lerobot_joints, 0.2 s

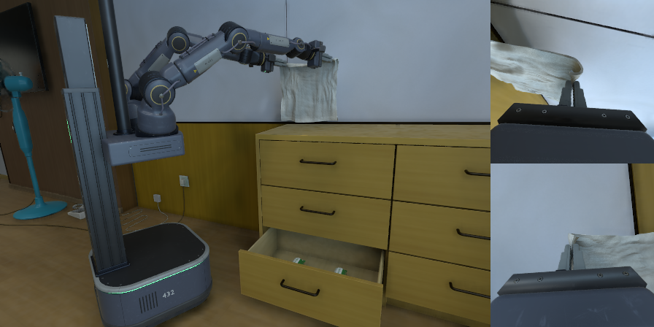R joints 5 55 8 39 -42 7 -80, 869 -291 1063, 98 -1 -18, -18 -10 -98, 4. L joints -53 66 -53 58 -79 6 26, 763 -89 1064, 98 -13 -17, 18 10 98, 4. Torso joints 403. Camera -258 -1247 921, 53 81 -24, 83 -56 -5
{"right_j1.pos": 5.2, "right_j2.pos": 54.9, "right_j3.pos": 7.5, "right_j4.pos": 39.4, "right_j5.pos": -41.7, "right_j6.pos": 6.6, "right_j7.pos": -80.3, "right_grip.pos": 4, "left_j1.pos": -53.4, "left_j2.pos": 66.5, "left_j3.pos": -52.6, "left_j4.pos": 58.4, "left_j5.pos": -79.2, "left_j6.pos": 5.9, "left_j7.pos": 26.1, "left_grip.pos": 4, "t1.pos": 402.9}

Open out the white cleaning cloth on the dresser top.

{"right_j1.pos": 5.2, "right_j2.pos": 54.9, "right_j3.pos": 7.4, "right_j4.pos": 39.4, "right_j5.pos": -41.7, "right_j6.pos": 6.4, "right_j7.pos": -80.2, "right_grip.pos": 0, "left_j1.pos": -53.4, "left_j2.pos": 66.6, "left_j3.pos": -52.9, "left_j4.pos": 58.3, "left_j5.pos": -79.3, "left_j6.pos": 5.8, "left_j7.pos": 26.3, "left_grip.pos": 0, "t1.pos": 402.9}
